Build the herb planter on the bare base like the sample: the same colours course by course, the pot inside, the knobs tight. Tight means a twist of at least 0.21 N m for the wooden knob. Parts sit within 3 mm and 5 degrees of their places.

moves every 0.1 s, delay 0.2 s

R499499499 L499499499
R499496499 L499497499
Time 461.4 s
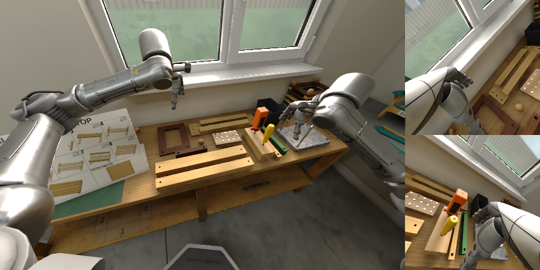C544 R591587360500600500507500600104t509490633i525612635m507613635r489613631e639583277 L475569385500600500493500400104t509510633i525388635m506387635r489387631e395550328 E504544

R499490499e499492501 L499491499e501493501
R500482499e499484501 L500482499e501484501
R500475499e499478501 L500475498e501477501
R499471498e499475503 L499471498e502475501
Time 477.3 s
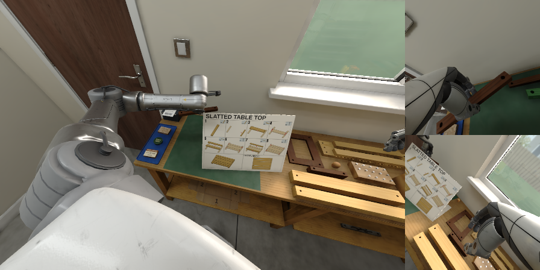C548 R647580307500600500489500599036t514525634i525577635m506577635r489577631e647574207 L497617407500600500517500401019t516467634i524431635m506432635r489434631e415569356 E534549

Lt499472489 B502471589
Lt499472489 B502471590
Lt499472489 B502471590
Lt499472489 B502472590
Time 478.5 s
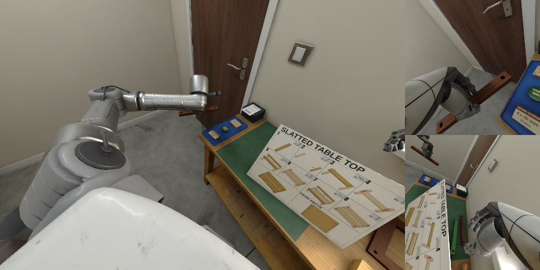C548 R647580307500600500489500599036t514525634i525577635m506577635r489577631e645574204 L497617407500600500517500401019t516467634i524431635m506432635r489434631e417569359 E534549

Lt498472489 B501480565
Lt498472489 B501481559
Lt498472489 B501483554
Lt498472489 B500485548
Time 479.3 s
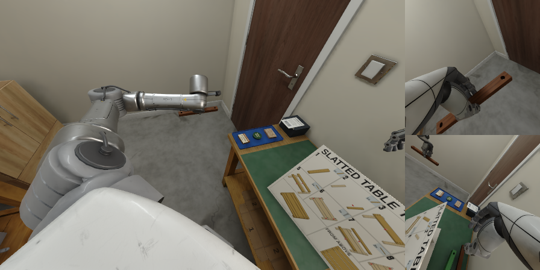C548 R647580307500600500489500599036t514525634i525577635m506577635r489577631e647574207 L497617407500600500517500401019t516467634i524431635m506432635r489434631e415569356 E534549

Lt497472489 B500496513
Lt497472489m501506498
Lt497472489
Lt497472489
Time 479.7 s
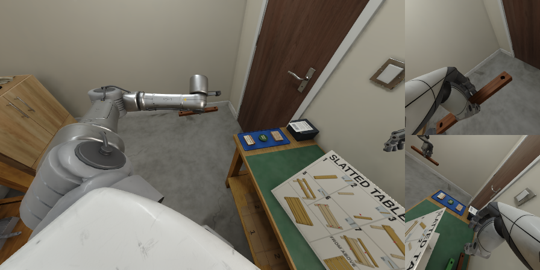C548 R647580307500600500489500599036t514525634i525577635m506577635r489577631e646574207 L497617407500600500517500401019t516467634i524431635m506432635r489434631e414569356 E534549

Lt497472489
Lt497473489
Lt496473489
Lt496473489
Lt497472489
Lt497471489i498518494m499507498
Lt497471488
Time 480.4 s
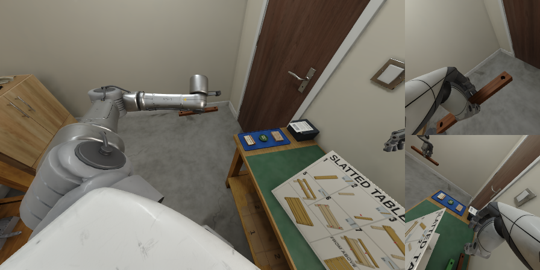C548 R647580307500600500489500599036t514525634i525577635m506577635r489577631e647574207 L497617407500600500517500401019t516467634i524431635m507432635r489434631e415569356 E534549

Lt497471488
Lt497471488i498518493m500507497 E494500
Lt496471488 E476500
Lt496471489 E446500
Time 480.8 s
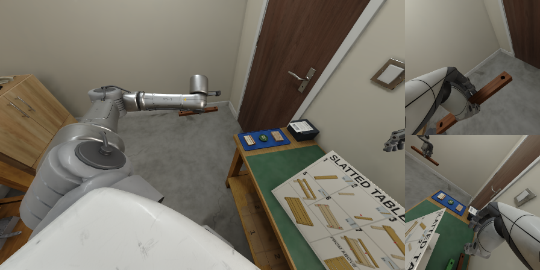C548 R647580307500600500489500599036t514525634i525577635m506577635r489577631e647574207 L497617407500600500517500401018t516466634i524431636m506432635r489434631e415569356 E534549

Lt496471488 E411500
Lt496470488 E380500
Lt496470488 E358500
Lt496471488 E346500
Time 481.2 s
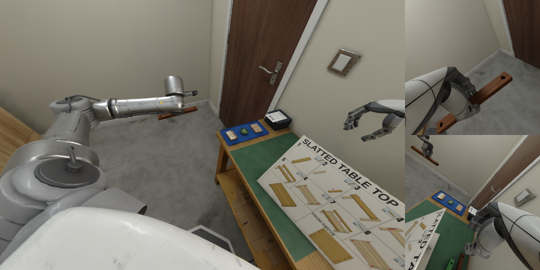C548 R619580346500600500461500592036t514525634i525577635m506577635r489577631e648574250 L447617398500600500545500411018t516467634i524432635m507432635r489434631e383569325 E517549

Lt496471488 E347500
Lt496471488 E360500
Lt496471489 E384500
Lt496471489 E417500
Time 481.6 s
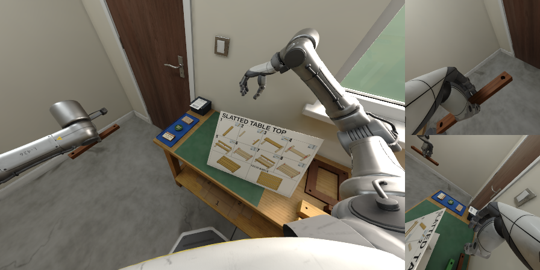C548 R542580391500600500418500557036t514525634i525577635m506577635r489577631e617574325 L368617344500600500585500448018t516467634i524432635m507432635r489434631e352569249 E485549

Lt496471489
Lt496471489
Lt496470489
Lt496470489
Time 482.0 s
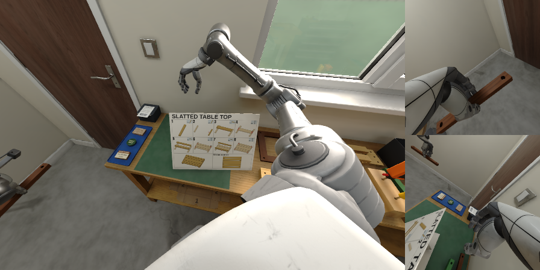C548 R486580395500600500403500526036t514525634i525577635m506577635r489577631e579574359 L338617292500600500598500480019t516467634i524432635m507432635r489434631e355569197 E465549

Lt496470489
Lt495470488
Lt495470488
Re503493501 Lt495471489i499517494
Re514474502 Lt495471489
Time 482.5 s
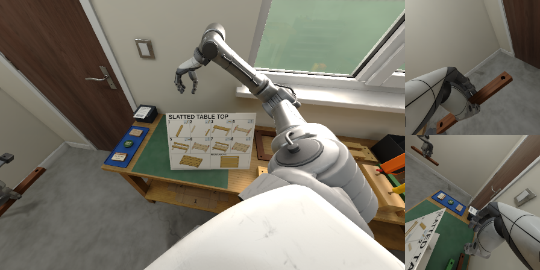C548 R484580395500600500403500525036t514525634i525577635m506577635r489577631e577574360 L337617290500600500598500481019t516467634i524432635m507432635r489434631e356569195 E464549

Re521458502 Lt495471489
Re523452500 Lt495472489i497516494
Re518452499 Lt495472489
Re514454498 Lt495472490m500506498
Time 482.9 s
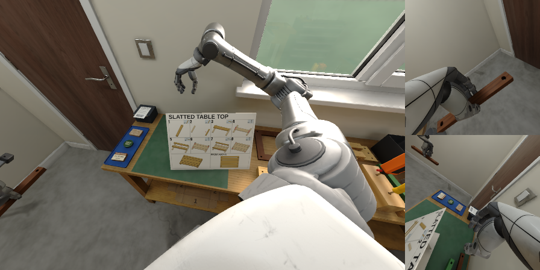C548 R484580395501600500403501525036t514525634i525577635m506577635r489577631e585560360 L337617290500600500598500481019t516467634i526432635m507432635r489434631e356569195 E464549

Re509456497 Lt495472489e500501501
Re505458497 Lt495472489
Re502461497 Lt495472489
Re500466497 Lt495472489
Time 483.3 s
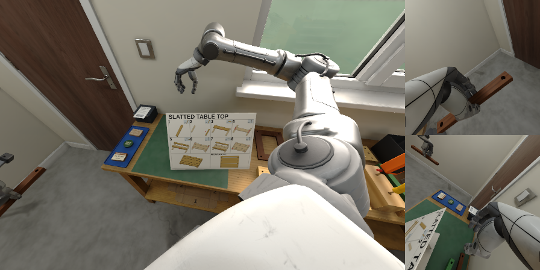C548 R484580395501600500403501525036t514524634i525577635m506577635r489577631e589546359 L337617290500600500598500481019t516467634i525432635m507432635r489434631e356569195 E464549

Re498467497 Lt495472489
Re497471497 Lt495472489
Re495472497 Lt494472489
Re494474497 Lt494472489
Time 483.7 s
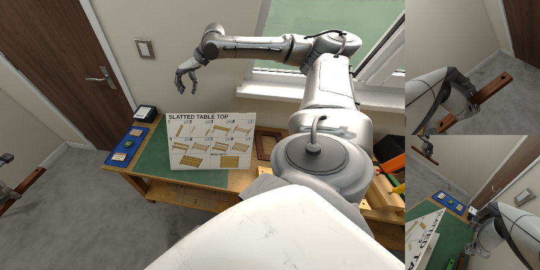C548 R484580395500600500403500525036t514524634i525577635m506577635r489577631e590531357 L337617290500600500598500481019t516467634i525432635m507432635r489434631e356569195 E464549

Re493474497 Lt494472489
Re492475497 Lt494472489
Re491475497 Lt494472489
Re490476497 Lt494472489
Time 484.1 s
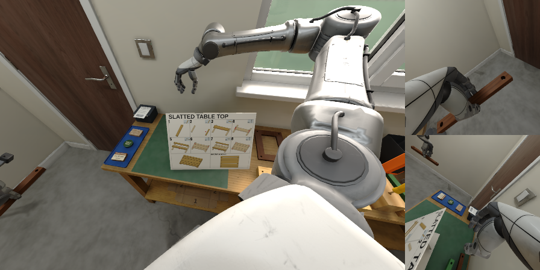C548 R484580395500600500403500525036t514524634i525577635m506577635r489577631e589519356 L337617290500600500598500481019t516467634i525432635m507432635r489434631e356569195 E464549

Re490478497 Lt494472489m499507497
Lt494472489
Lt494472489
Lt494472489
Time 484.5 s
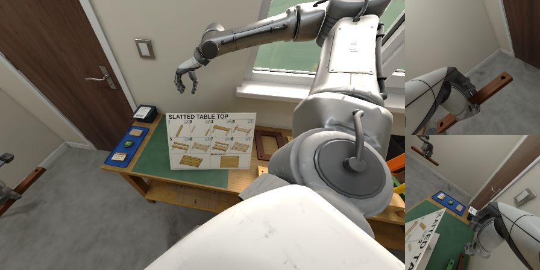C548 R484579395500600500403500525036t514524634i525577635m506577635r489577631e587509354 L337617290500600500598500481019t516467634i525432635m506432635r489434631e356569195 E464549

Lt494471489
Lt494471489i498517494
R502504500500503500500t501503500i500497500m500497500r500497500 Lt494471489
R504514503499509500500t501507499m500499500 Lt494471489
R508527508498516500500t500501500i500499500r500499500 Lt494472489
R511539512497523500500t500503500i500498500m500499500r500499500e496510506 Lt494472489
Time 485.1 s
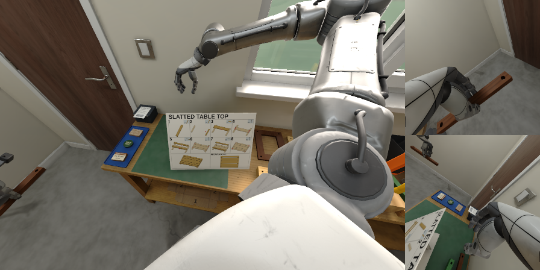C548 R484581396500600499404500527033t515526634i525575636m506575635r489576631e586509354 L337617290500600500598500481019t516467634i524432635m506432635r489434631e356569195 E464549

R513546514496527500500t500499500i500499500 Lt494472489
R514548515496529500500 Lt494472489
R517544518496530499500 Lt493472489
R521536523496531498500 Lt493472489
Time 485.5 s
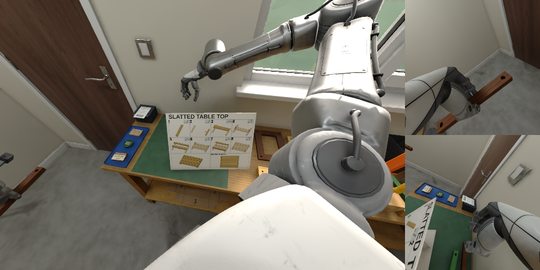C548 R488594400500600495415503553029t515529634i525573636m506574635r489574631e586512355 L337617290500600500598500481019t516467634i524432635m506432635r488434631e356569195 E464549

R522532525496531498500 Lt493472489
R521534524496530497500 Lt493472489
R518540521496530497500 Lt493472489
R515545518496530496500e476522515 Lt493472489
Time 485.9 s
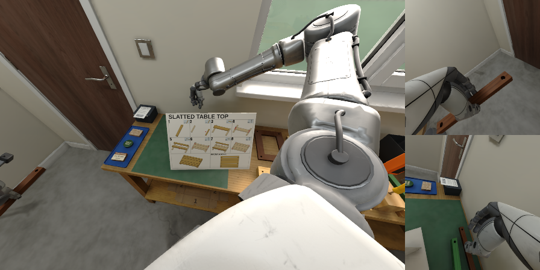C548 R495610408499599488445509583030t515528634i525573635m506574635r489574631e584521358 L337617290500600500598500481019t516467634i524432635m506432635r489434631e356569195 E464549

R514548515496530495500e473524515 Lt493472489
R512546513497528495500e471524514 Lt493472489r501506498
R510540511497524496500 Lt493472489
R507529508498517497500 Lt493472489
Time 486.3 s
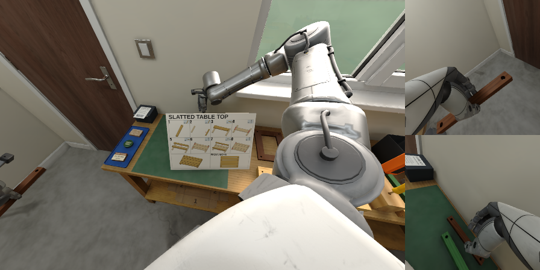C548 R502631417498598482489518598030t515528634i525573635m506574635r489574631e574532365 L337617290500600500598500481019t516467634i524432635m506432635r489434631e356570195 E464549

R505518504499511497500 Lt493471489r500505498
R502507501 Lt493471489
R501501499 Lt493472489
Lt493472489
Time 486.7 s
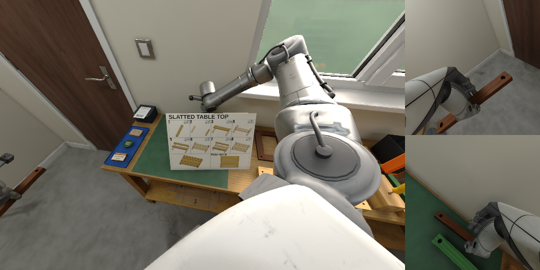C548 R505642420497598479510521597030t515528634i525573635m506574635r489574631e569537367 L337617290500600500598500481019t516467634i524432635m506432635r489434631e356569195 E464549

Lt493472489
R499504502 Lt493471489
R496512508 Lt492471489
R495522510500499500500 Lt492472489
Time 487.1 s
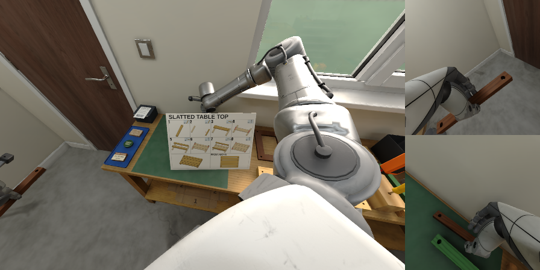C548 R505642420498598479511521597030t515528634i525573635m506574635r489574631e569538367 L337617290500600500598500481019t516467634i524432635m506432635r489434631e356569195 E464549

R496528508 Lt492472489
R498530503 Lt492472489
R500525501e488519502 Lt492472489
R501518500e491513501 Lt492471489
